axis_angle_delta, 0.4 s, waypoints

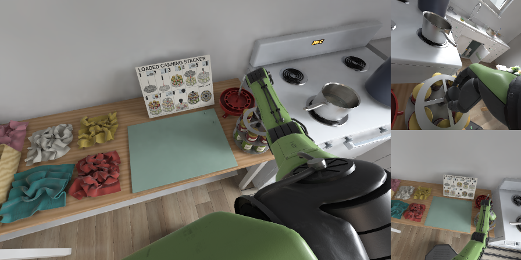R 447 -540 224, 9 3 -100, -70 -70 -9, 33, tips 14 22 124, 24 71 125, 6 71 124, -10 41 59. Base. Head -25 57. Camera 113 -30 886, 49 -23 -84, -42 -91 0

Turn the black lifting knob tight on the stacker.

position: 0.1 0.1 0.0; rotation: 0.00 -0.01 -1.00 31.7; gripper: 1.8; thumb: 0.2 1.1 -0.2; index: -0.1 -0.5 -0.1; middle: 0.0 -0.3 0.0; ring: 0.0 0.1 -0.2
